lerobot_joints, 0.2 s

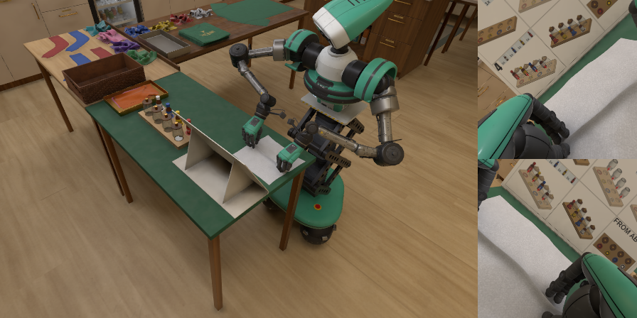R joints 85 51 -100 127 31 -69 83, 457 -96 836, 5 1 -100, 99 12 5, 17, tips 15 18 124, 24 50 126, 6 49 126, -10 41 65, -21 39 60. L joints 36 42 -48 125 19 -80 51, 468 104 837, 6 -1 -100, -99 13 -6, 4, tips 15 -31 125, 25 -50 126, 7 -49 126, -10 -40 66, -21 -39 59. Torso joints 231. Base. Camera 1249 671 1792, -49 -53 -69, -75 66 2
{"right_j1.pos": 85.4, "right_j2.pos": 51.4, "right_j3.pos": -100.2, "right_j4.pos": 126.5, "right_j5.pos": 30.7, "right_j6.pos": -69.3, "right_j7.pos": 82.7, "right_grip.pos": 18, "right_thumb_x.pos": 15.3, "right_thumb_y.pos": 17.9, "right_thumb_z.pos": 123.6, "right_index_x.pos": 23.9, "right_index_y.pos": 50.2, "right_index_z.pos": 125.7, "right_middle_x.pos": 6.2, "right_middle_y.pos": 49.4, "right_middle_z.pos": 125.6, "right_ring_x.pos": -9.7, "right_ring_y.pos": 40.6, "right_ring_z.pos": 65.5, "right_little_x.pos": -21.4, "right_little_y.pos": 39.4, "right_little_z.pos": 59.8, "left_j1.pos": 35.9, "left_j2.pos": 42.2, "left_j3.pos": -47.7, "left_j4.pos": 125.1, "left_j5.pos": 19.4, "left_j6.pos": -80.3, "left_j7.pos": 51.2, "left_grip.pos": 4, "left_thumb_x.pos": 15.2, "left_thumb_y.pos": -31.2, "left_thumb_z.pos": 125.4, "left_index_x.pos": 24.7, "left_index_y.pos": -50.2, "left_index_z.pos": 125.6, "left_middle_x.pos": 6.7, "left_middle_y.pos": -49.3, "left_middle_z.pos": 125.9, "left_ring_x.pos": -9.8, "left_ring_y.pos": -39.9, "left_ring_z.pos": 66.2, "left_little_x.pos": -21.0, "left_little_y.pos": -39.3, "left_little_z.pos": 59.4, "t1.pos": 230.5, "forward.pos": 0.0, "left.pos": 0.0, "turn_left.pos": 0.0}

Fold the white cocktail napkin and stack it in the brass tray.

{"right_j1.pos": 85.2, "right_j2.pos": 51.4, "right_j3.pos": -100.4, "right_j4.pos": 126.5, "right_j5.pos": 30.4, "right_j6.pos": -69.2, "right_j7.pos": 82.8, "right_grip.pos": 0, "right_thumb_x.pos": 16.3, "right_thumb_y.pos": 39.9, "right_thumb_z.pos": 119.6, "right_index_x.pos": 20.9, "right_index_y.pos": 41.2, "right_index_z.pos": 121.7, "right_middle_x.pos": 5.2, "right_middle_y.pos": 41.4, "right_middle_z.pos": 120.6, "right_ring_x.pos": -9.7, "right_ring_y.pos": 40.6, "right_ring_z.pos": 63.5, "right_little_x.pos": -21.4, "right_little_y.pos": 39.4, "right_little_z.pos": 57.8, "left_j1.pos": 35.9, "left_j2.pos": 42.2, "left_j3.pos": -47.7, "left_j4.pos": 124.9, "left_j5.pos": 19.4, "left_j6.pos": -80.1, "left_j7.pos": 51.1, "left_grip.pos": 0, "left_thumb_x.pos": 15.2, "left_thumb_y.pos": -40.2, "left_thumb_z.pos": 124.4, "left_index_x.pos": 24.1, "left_index_y.pos": -46.6, "left_index_z.pos": 125.0, "left_middle_x.pos": 6.6, "left_middle_y.pos": -46.5, "left_middle_z.pos": 125.6, "left_ring_x.pos": -9.8, "left_ring_y.pos": -39.9, "left_ring_z.pos": 66.2, "left_little_x.pos": -21.6, "left_little_y.pos": -39.3, "left_little_z.pos": 59.6, "t1.pos": 230.3, "forward.pos": -0.1, "left.pos": 0.3, "turn_left.pos": 0.0}
